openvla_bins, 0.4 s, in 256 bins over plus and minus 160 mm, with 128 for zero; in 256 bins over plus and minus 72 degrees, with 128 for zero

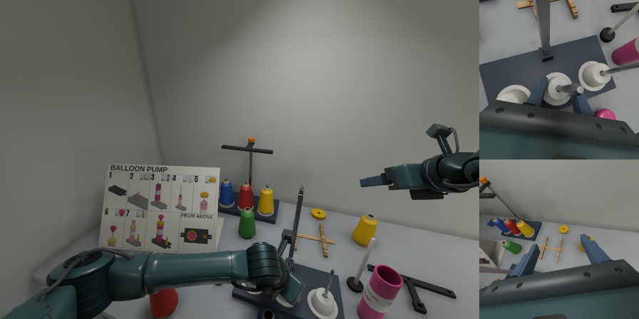R 358 56 461, -7 23 97, 100 -3 8, 80. L 127 326 483, 40 62 67, 66 31 -69, 45. Base. Head -5 24. Camera 558, 0 -91 -41

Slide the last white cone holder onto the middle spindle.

128 128 128 128 128 128 185 128 128 128 128 128 128 138 128 128 128 128 128
